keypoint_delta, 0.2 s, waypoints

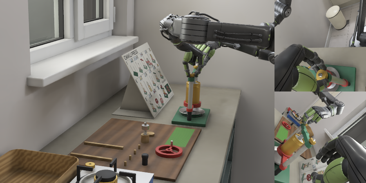R 304 381 2001, -44 80 -41, -36 -58 -73, 30, tips 15 25 124, 21 69 125, 4 70 125, -12 70 122, -28 72 109. L 229 372 1730, -1 100 1, -92 -1 -39, 17, tips 15 -29 124, 23 -59 125, 5 -62 125, -10 -43 56, -22 -42 51. Base. Camera 588, 1 25 97, 100 -2 0

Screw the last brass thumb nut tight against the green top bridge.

R500500501502503502499498496t500500500i500501500m500500500r500500500l500500500 L499500502514500506486500494t495461481i497517492m500519490r499500500l500500500 B500500500
